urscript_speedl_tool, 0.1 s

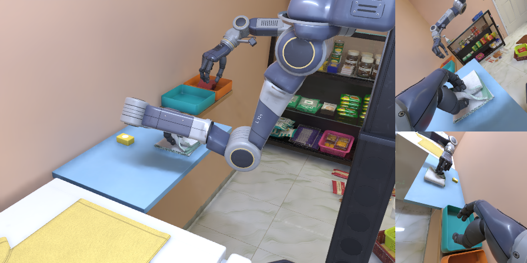R 78 501 1420, -14 98 -11, -79 -17 -59, 38, tips 15 21 124, 24 73 126, 6 73 125, -10 40 66, -21 39 60. L -42 575 1072, 18 93 33, -46 37 -80, 23, tips 15 -27 124, 24 -65 126, 6 -66 125, -10 -41 63, -21 -40 56. Base. Camera 615, 2 46 89, 100 -5 0

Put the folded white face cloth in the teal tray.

speedl(in_tool([0.013, 0.016, 0.007, 0.00, 0.00, 0.00]), a=5) # right
rq_move(153) # right
set_thumb([0.000, 0.000, 0.000]) # right
set_index([0.000, 0.000, 0.000]) # right
set_middle([0.000, 0.000, 0.000]) # right
set_ring([0.000, 0.000, 0.000]) # right
set_little([0.000, 0.000, 0.000]) # right
speedl(in_tool([0.002, 0.005, -0.014, 0.00, 0.00, 0.00]), a=5) # left
rq_move(183) # left
set_thumb([0.000, 0.000, 0.000]) # left
set_index([0.000, 0.016, -0.003]) # left
set_middle([0.000, 0.000, 0.000]) # left
set_ring([0.001, 0.000, 0.011]) # left
set_little([-0.003, -0.001, 0.016]) # left
set_base([0.000, 0.000, 0.00])
